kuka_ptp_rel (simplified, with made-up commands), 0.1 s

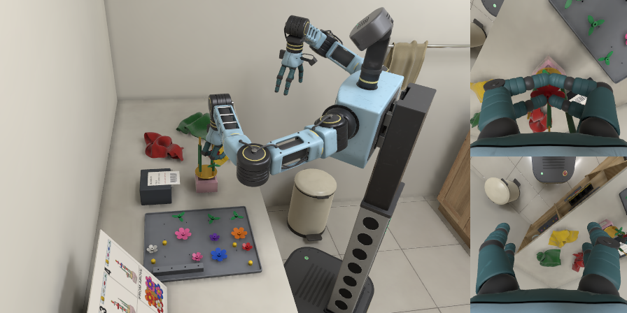R joints 99 24 -63 110 109 -115 2, 345 -51 1189, 0 0 -100, 0 100 0, 112, tips 19 -66 131, 19 66 131, -19 66 131, -19 -66 131. L joints 76 68 -74 113 -94 95 127, 437 290 1002, 0 0 -100, 12 99 0, 0, tips 19 6 108, 19 -5 107, -19 -10 109, -19 8 108. Torso joints 733. Base. Camera -180 1256 1855, 40 -70 -59, -85 -53 6

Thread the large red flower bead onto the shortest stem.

L: PTP_REL {A1 -0.24, A2 0.08, A3 -0.03, A4 -0.10, A5 -0.12, A6 -0.21, A7 -4.00}
